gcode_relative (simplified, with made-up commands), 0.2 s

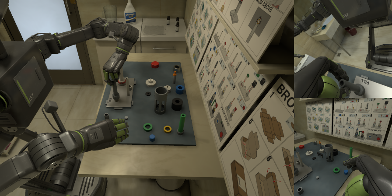R 440 -219 181, -7 64 -76, 94 30 16, 96, tips 15 -12 123, 21 106 124, 4 106 125, -13 107 122, -28 104 102. L 413 89 143, 1 -3 -100, 66 75 -1, 11, tips 15 -33 125, 24 -58 126, 6 -60 125, -10 -43 56, -22 -42 51. Base. Camera 585 -616 674, -2 74 -67, 100 2 0

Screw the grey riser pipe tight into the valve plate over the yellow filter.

T1 G91 G1 X0.1 Y-0.7 Z-0.2
T2 G91 G1 X0.5 Y-0.5 Z0.3 A-0.5 B0.0 C-11.5 S0.0
T2 M100 (thumb) -1.1 0.0 0.2
